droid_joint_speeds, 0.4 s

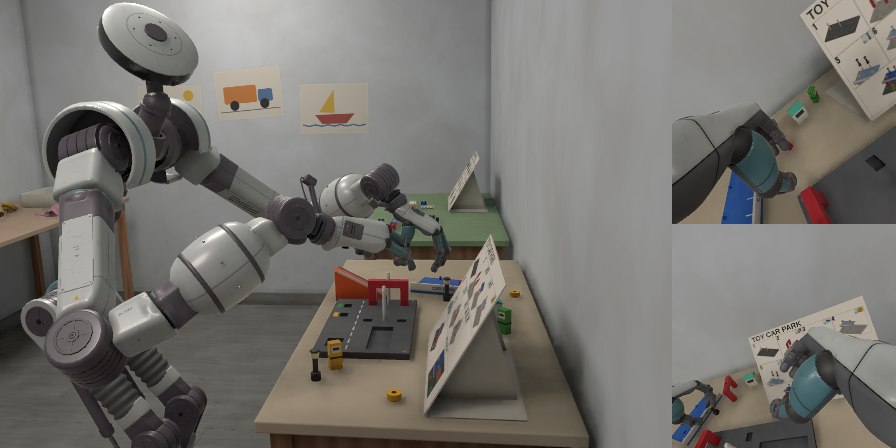R joints 44 45 -11 123 -127 58 -110, 707 -188 252, 21 78 -58, 97 -26 1, 50, tips 22 23 153, 30 93 154, 6 93 154. L joints 67 35 -38 107 30 -85 35, 780 168 130, 1 3 -100, -99 10 0, 40, tips 21 -27 153, 30 -88 155, 6 -88 154. Torso joints 439. Base. Camera 849 -1588 601, -17 97 -20, 99 16 -4

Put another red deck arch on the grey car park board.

[0.00, 0.00, 0.00, 0.00, 0.00, 0.00, 0.00, 0.58, 0.000, 0.000, 0.000, 0.000, 0.000, 0.000, 0.000, 0.000, 0.000, 0.16, 0.03, -0.23, -0.13, 0.06, 0.19, -0.59, 0.66, 0.000, 0.000, 0.000, 0.000, 0.000, 0.000, 0.000, 0.000, 0.000, 0.002, 0.000, 0.000, 0.000]
